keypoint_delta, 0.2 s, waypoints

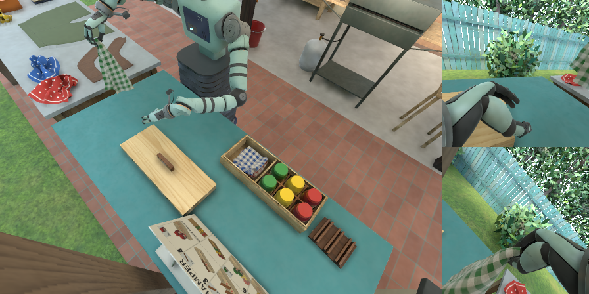R -471 503 821, -17 97 -18, -66 -25 -71, 0, tips 12 39 102, 18 47 104, 3 47 104. L -291 755 667, -58 62 53, 68 0 74, 40, tips 13 -13 105, 18 -65 105, 4 -65 105. Base. Camera 1646, 6 83 55, 100 -7 0

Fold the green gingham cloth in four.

R499501499504502504498499497t502505498i500495498m500500500 L501499500499501500500500500t500500500i500500500m500500500 B500500500
